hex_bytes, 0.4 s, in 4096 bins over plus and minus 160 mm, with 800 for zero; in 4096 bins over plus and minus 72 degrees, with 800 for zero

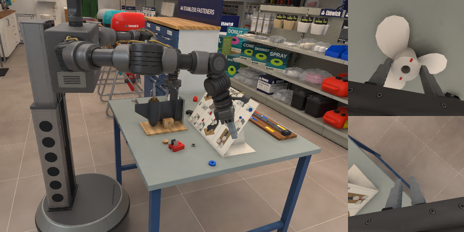R 257 457 872, 41 91 -9, -22 0 -98, 16. L 20 617 1704, 0 100 0, 92 0 -39, 59. Base. Camera 676, 2 41 91, 100 -6 0

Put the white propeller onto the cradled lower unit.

800800800800800800D9D800800800800800800A28800800800
